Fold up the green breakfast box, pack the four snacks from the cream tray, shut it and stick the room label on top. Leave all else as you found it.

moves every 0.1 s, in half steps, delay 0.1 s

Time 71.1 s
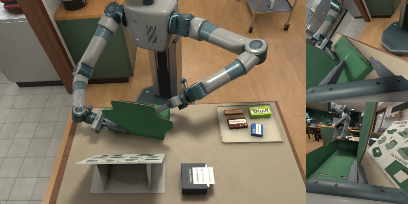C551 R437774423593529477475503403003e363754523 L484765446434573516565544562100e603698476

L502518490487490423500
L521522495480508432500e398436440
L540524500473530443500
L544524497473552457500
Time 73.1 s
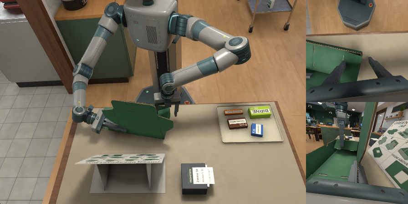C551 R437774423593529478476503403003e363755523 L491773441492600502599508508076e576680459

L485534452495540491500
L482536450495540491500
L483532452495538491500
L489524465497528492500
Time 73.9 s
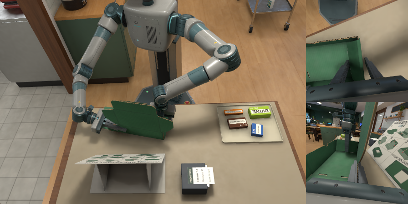C551 R437774423593529477475503403003e363755523 L487781430500600501597500476060e564684453

hold
L508498499498500500460e502496502
L516498498498500500460
L518496497500500500460
L512492500500500498469
L506494501
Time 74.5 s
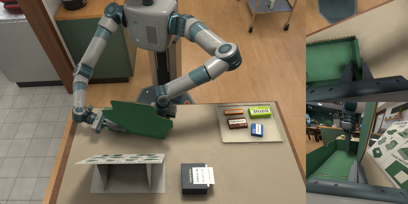C551 R437773423593528477476503403003e363756523 L489781429499600500597501476024e565683454

L502492502
hold
hold
hold
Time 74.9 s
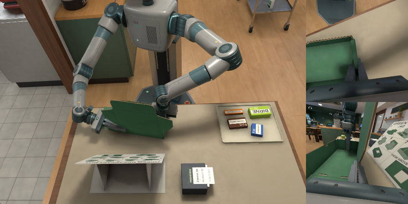C551 R437773423593528478476504403003e363755523 L490781429501600500597499476008e565682454

hold
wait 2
L494496503501500504507
L494498503
L494502503
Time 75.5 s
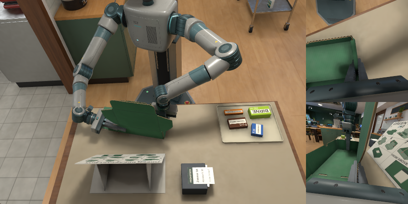C551 R437773423593528478476503403003e363755523 L490781429502600500597498476009e565682454

L494506501
L494510501
L494514501
L494514503
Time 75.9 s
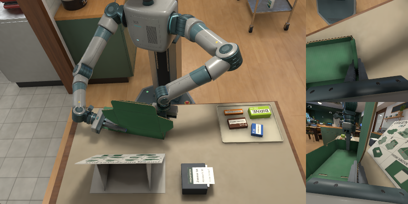C551 R437774423593529478476503403003e363755523 L490782429500600500597500476009e566683454

L494518503
hold
hold
L496518503500498502507
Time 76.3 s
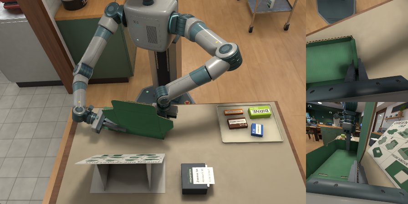C551 R437774423593529478476503403003e363755523 L490782429500600500597500476009e565684453

hold
hold
hold
hold
hold
